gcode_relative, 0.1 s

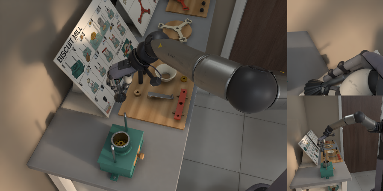R 445 -538 217, 8 -5 -100, 86 -51 9, 4, tips 13 29 104, 20 45 106, 6 46 105, -8 36 47. Base. Camera 668 -31 893, -32 -52 -79, -85 53 -1

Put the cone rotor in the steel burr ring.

G91 G1 X11.0 Y18.4 Z-1.0 A0.1 B0.0 C3.1 S0.0
